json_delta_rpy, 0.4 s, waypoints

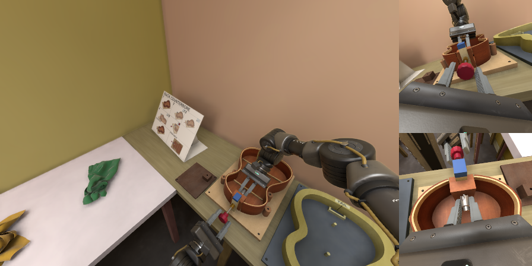R 515 -123 919, -53 48 -70, 56 81 14, 18. L 394 -39 918, 82 -57 -1, -49 -70 -52, 46. Base. Camera 135 13 1540, 77 12 -63, 15 -99 0

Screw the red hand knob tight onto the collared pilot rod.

{"right": {"position": {"x": 0.0, "y": 0.1, "z": -0.2}, "rotation": {"roll": 0.0, "pitch": 0.1, "yaw": 0.0}, "grip": 0.00}, "left": {"position": {"x": 0.2, "y": -0.2, "z": -0.4}, "rotation": {"roll": -11.0, "pitch": 7.1, "yaw": -0.8}, "grip": 0.28}}
